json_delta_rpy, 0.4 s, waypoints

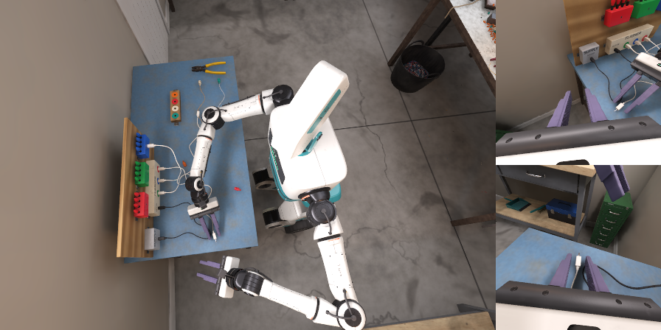R 459 194 781, -8 77 -64, 99 11 0, 34. L 512 324 895, 70 -31 -64, -40 -92 0, 34. Base. Camera 317 332 1949, -6 -34 -94, -97 22 -2

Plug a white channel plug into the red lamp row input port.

{"right": {"grip": 0.00}, "base": {"forward": 0.0, "left": -0.1, "turn_left": 0.0}}
